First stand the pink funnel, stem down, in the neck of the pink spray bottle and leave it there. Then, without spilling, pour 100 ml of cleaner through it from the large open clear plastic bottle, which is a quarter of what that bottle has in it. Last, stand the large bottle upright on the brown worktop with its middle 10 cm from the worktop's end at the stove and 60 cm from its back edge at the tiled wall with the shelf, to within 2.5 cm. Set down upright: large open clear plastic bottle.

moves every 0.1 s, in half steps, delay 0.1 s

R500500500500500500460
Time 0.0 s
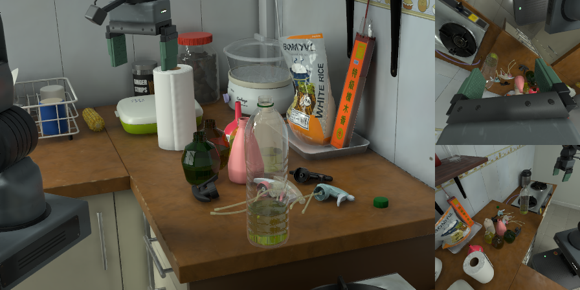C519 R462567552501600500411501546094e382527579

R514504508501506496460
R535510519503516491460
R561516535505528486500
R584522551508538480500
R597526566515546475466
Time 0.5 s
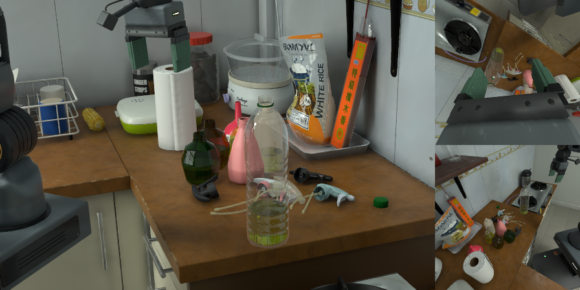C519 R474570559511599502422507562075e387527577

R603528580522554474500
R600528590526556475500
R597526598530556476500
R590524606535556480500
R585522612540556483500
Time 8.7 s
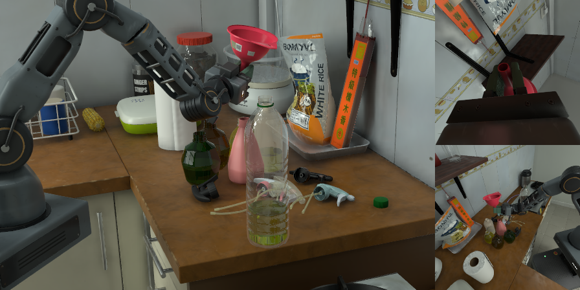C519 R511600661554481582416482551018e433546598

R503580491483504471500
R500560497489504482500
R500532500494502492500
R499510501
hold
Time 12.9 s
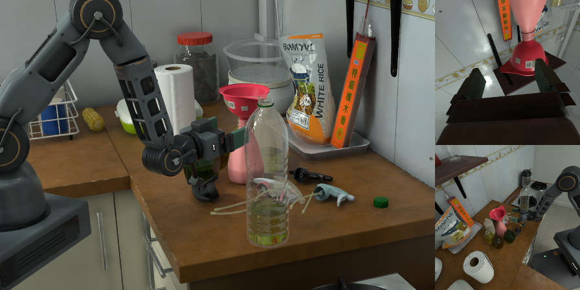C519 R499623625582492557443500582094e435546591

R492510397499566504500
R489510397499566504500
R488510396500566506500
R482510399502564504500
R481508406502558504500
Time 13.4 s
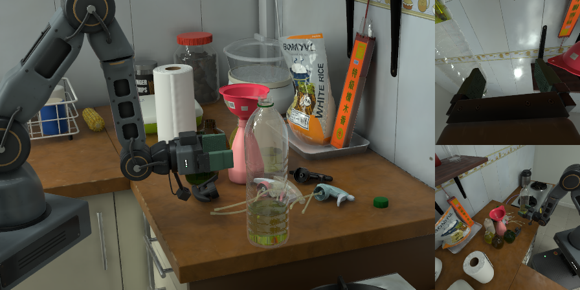C519 R497626598600497502498500600094e432544593

R483508424502548504500
R488506445500536503500
R493504472499520501500
R498500490500508500500
hold
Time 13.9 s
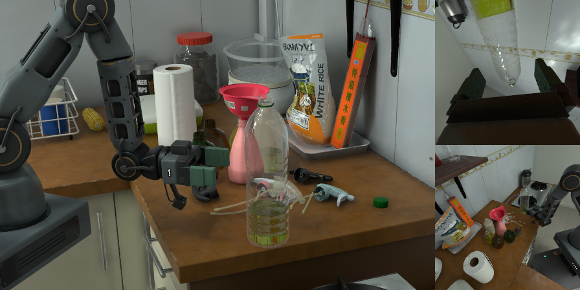C519 R494627583595500470530500595094e432544593

hold
R515508492
R531514485
R549518477
R559518475
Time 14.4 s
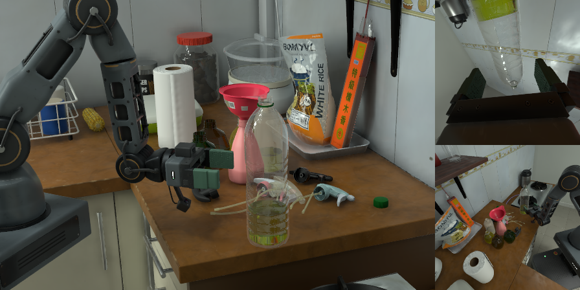C519 R498629580595500470530500595094e436547591

R561516475
R559510478
R553506481
R543504486
R536502487
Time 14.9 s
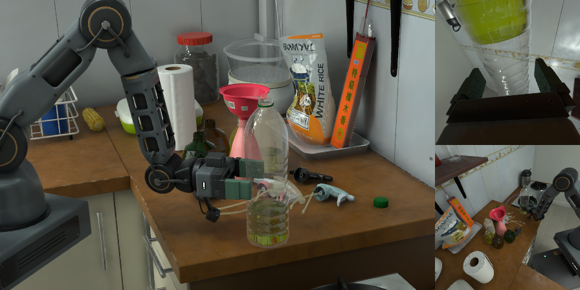C519 R514632575595499469531500595094e442552586

R532502489500500503500
R520502494
hold
hold
R500498500500500500497
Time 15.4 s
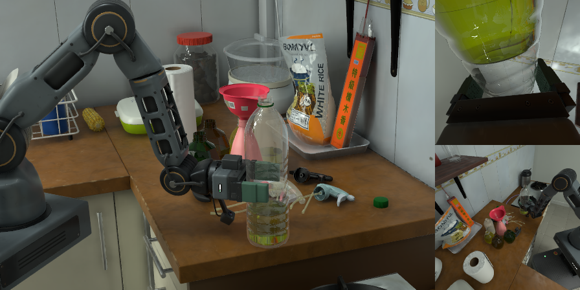C519 R519633573595501469531500595094e443553585

hold
hold
R500500500500500500497
R500500500500500500497
R500500500500500500497
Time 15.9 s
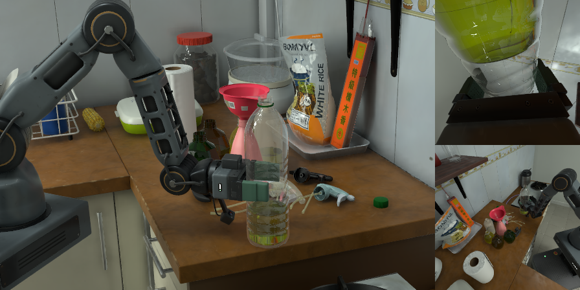C519 R519632573595501469531500595088e443553585

hold
R500500500500500500497
hold
R499500499500500500497
R499500499500500500497
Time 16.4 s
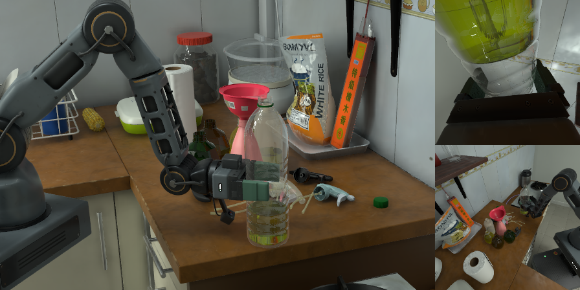C519 R519632573595501470530500595084e443553585

R500500500500500500497
R500500500500500500497
R500500500500500500497
R500500500501500499497
R500500500501500499497
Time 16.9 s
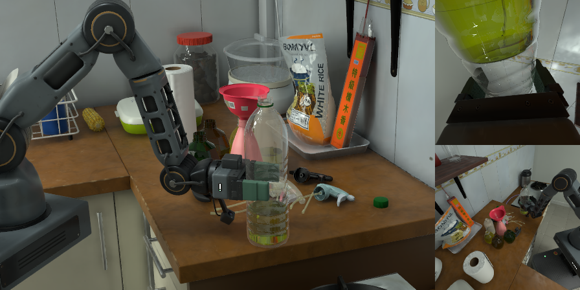C519 R519632573595500469531500595083e443553585

R500500500500500500497
hold
R500498500500500500496
R499478501
R495454506496500502500
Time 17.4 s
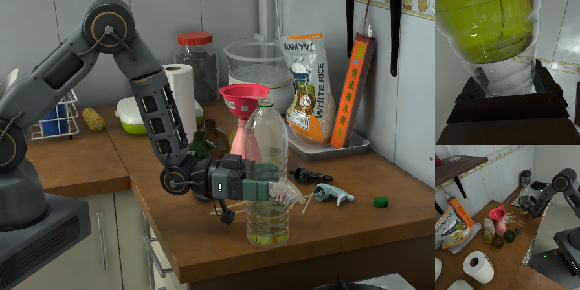C519 R519631573595501469531500595082e442552585

R482432522486504503506
R468426541475508507500
R453438563469510510500
R443456576466512513500
R438470584462512514500
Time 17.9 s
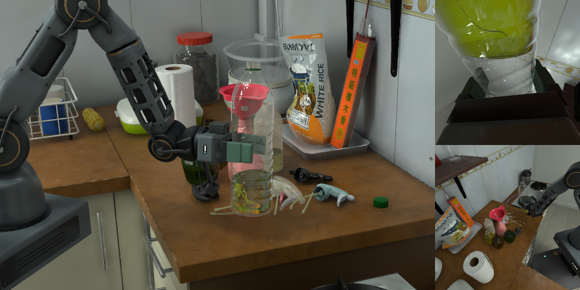C519 R509616585593501462537524590081e427540592

R435478587461514516506
R434482586461514518500
R435480584460514520500
R442478574457512523500
R451476561456510524500
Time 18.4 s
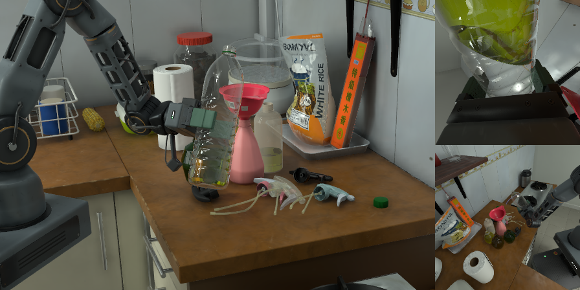C519 R492611606587501450539561569081e416537603

R462474547456506524500
R473472535456504524506
R482470522457504526500
R489472512460502526500
R495476506467500521500
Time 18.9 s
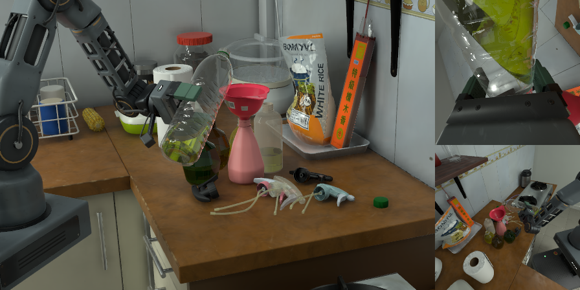C519 R485604614584501446523590537081e409535604

R499482501475500515500
R500488500485500508500
hold
hold
hold
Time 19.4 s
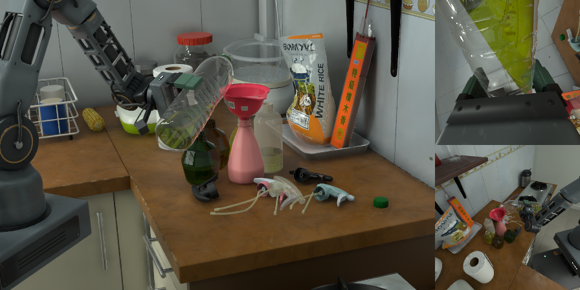C519 R485601614584500446517595527081e408534603

hold
hold
R503492497489500506500
R504484496482500511500
R505480494481500512500
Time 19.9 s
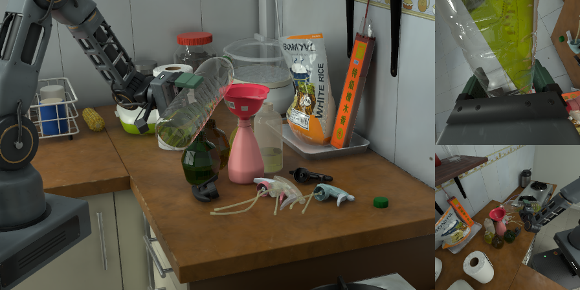C519 R485600614584500446513597521081e408534602

R507482493481500512500
R510482493481500512500
R512482492481498512500
R510482493482498511500
R507484493483500509500
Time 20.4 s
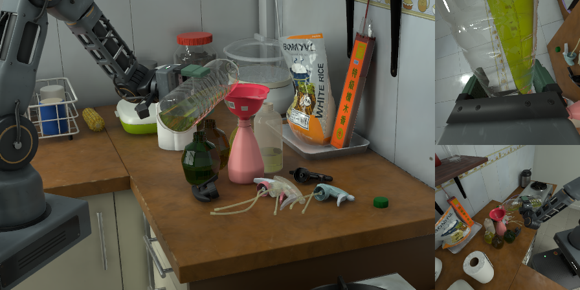C519 R488595612584500446502600504081e406532599

R505484494486500509500
R506486497489500506500
R503488497490500505500
R500490500493500504500
R499492501494500503500
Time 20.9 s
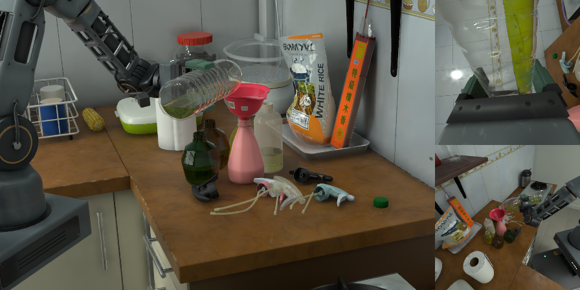C519 R489592611584500446496600494081e405532597

R500494503496500502500
R501496501
hold
hold
hold
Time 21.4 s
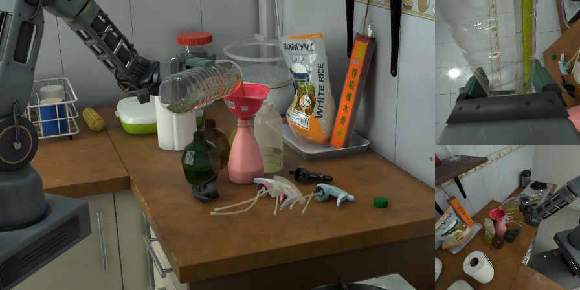C519 R489592611584500446495599491080e405532597

hold
hold
R500498500500500500500
hold
hold
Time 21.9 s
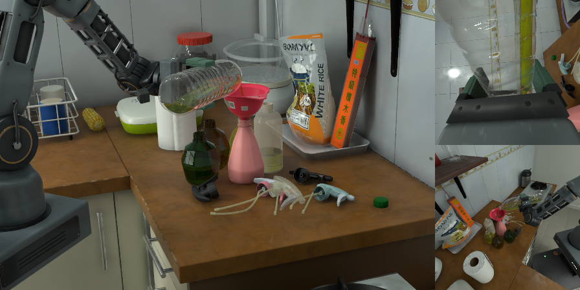C519 R489592611584500446495599491080e405532597

R499498499500500500506
hold
hold
hold
hold
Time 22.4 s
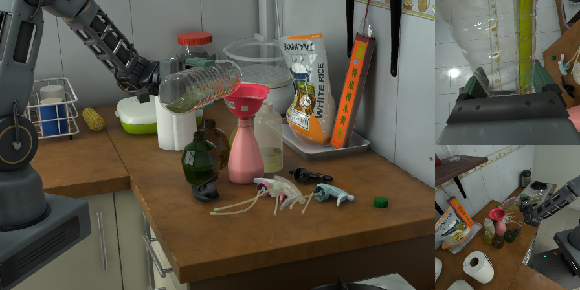C519 R489592611584500446494599491080e405531597

hold
hold
R500498500
R500498500500500500500
hold
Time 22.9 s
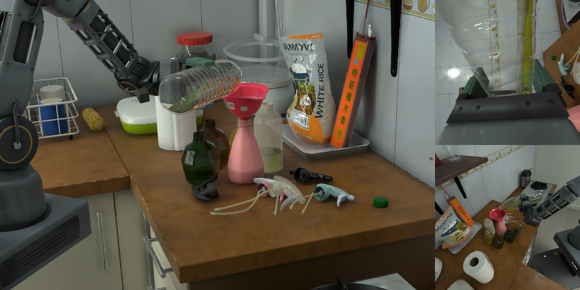C519 R489592611584500446494599491080e405531597

hold
hold
R500498500
hold
R500498500500500500500
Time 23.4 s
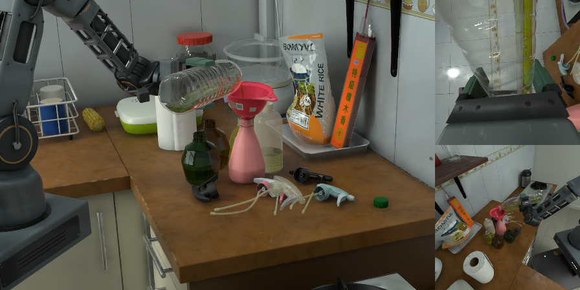C519 R489592611584500446494599491080e405531597

hold
hold
R500498500500500500500
hold
hold
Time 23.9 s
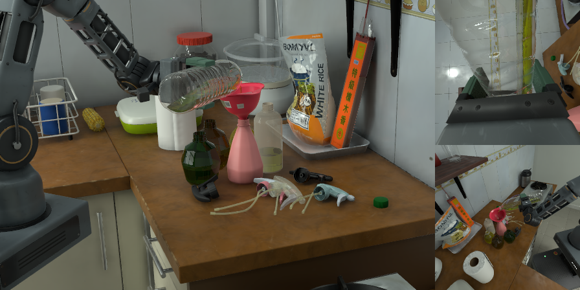C519 R489592611584500446494599490080e405531597

hold
hold
R500498500500500500500
hold
hold
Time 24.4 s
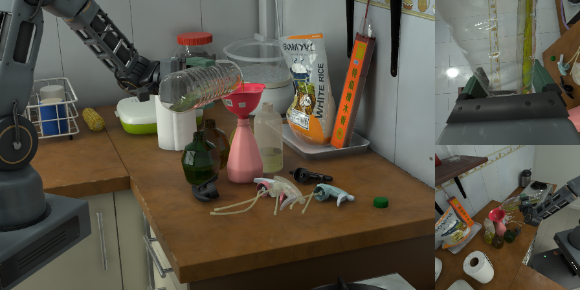C519 R489591611584500446493599490080e405531597

hold
hold
hold
hold
R500498500500500500500
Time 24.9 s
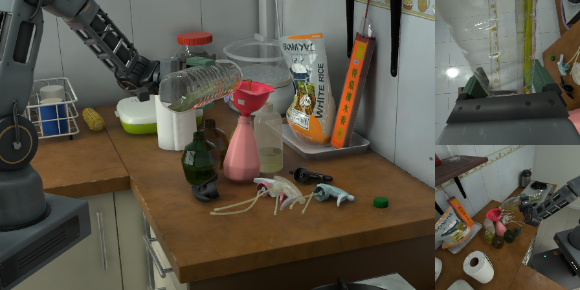C519 R489591611584500446493599490080e405531597

R499500499
R499506499507500496500
R499512499514500491500
R500520500521500487500
R500526500526500483500
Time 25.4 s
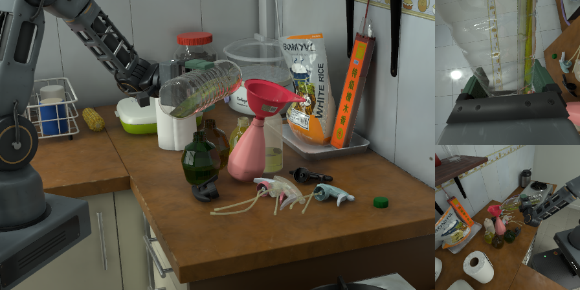C519 R489594611584500446499600499080e406532598

R500530500529500481500
R500530500530502482500
R500526500526502483500
R500520503521500487500
R500510503510500493500
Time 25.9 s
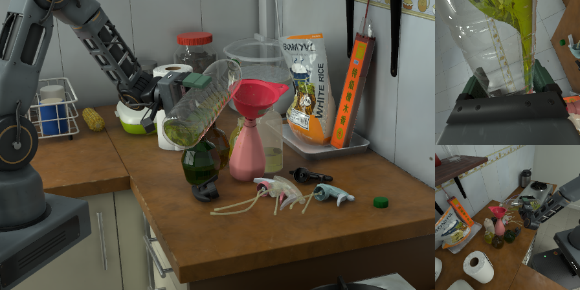C519 R489601612584500446516596524080e410535602

R500502500
R500498500499500501500
hold
hold
hold
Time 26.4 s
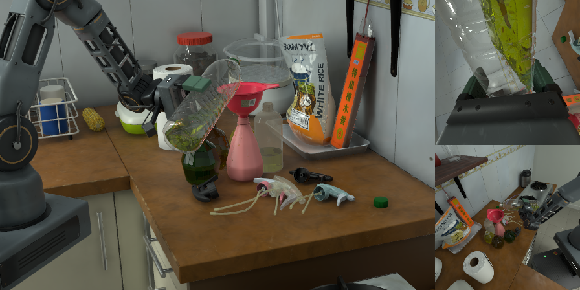C519 R489602612584500446516595526080e410535602

hold
hold
hold
hold
hold
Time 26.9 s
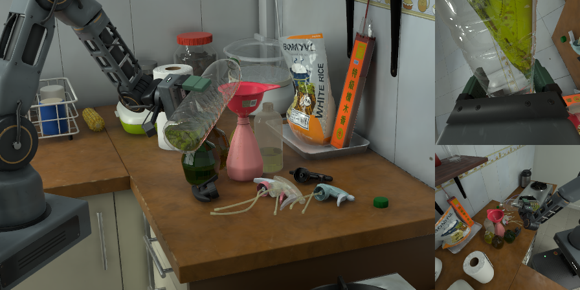C519 R489602612584500446516595526080e410535602

hold
hold
hold
hold
hold
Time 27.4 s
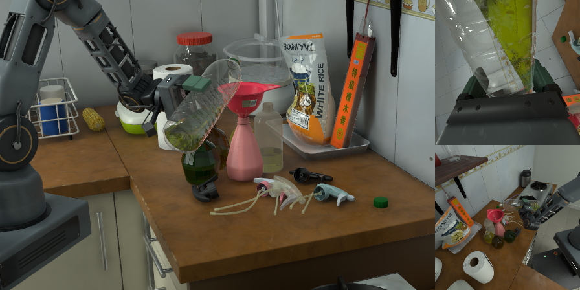C519 R489602612584500446516595526080e410535602

hold
hold
hold
hold
hold
